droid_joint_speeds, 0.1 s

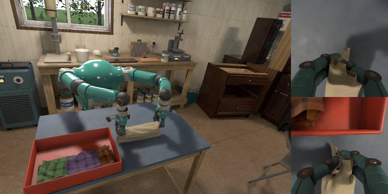R joints 130 22 -79 39 99 -97 -136, 629 22 63, -6 -1 -100, -100 -3 6, 0, tips 0 -6 142, 12 9 145, -12 9 145. L joints 118 62 -74 66 -83 99 32, 630 271 64, -7 0 -100, 100 2 -7, 0, tips 0 5 142, 12 -7 145, -12 -8 145. Torso joints 323. Base. Camera 1322 -199 689, -79 40 -46, 40 91 11

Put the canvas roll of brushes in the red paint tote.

[0.04, -0.03, 0.04, -0.11, 0.04, -0.09, -0.05, 1.00, 0.000, 0.000, 0.000, 0.000, 0.000, 0.000, 0.000, 0.000, 0.000, 0.04, 0.02, 0.01, 0.00, 0.04, 0.08, 0.00, 1.00, 0.000, 0.000, 0.000, 0.000, 0.000, 0.000, 0.000, 0.000, 0.000, 0.000, 0.000, 0.000, 0.00]
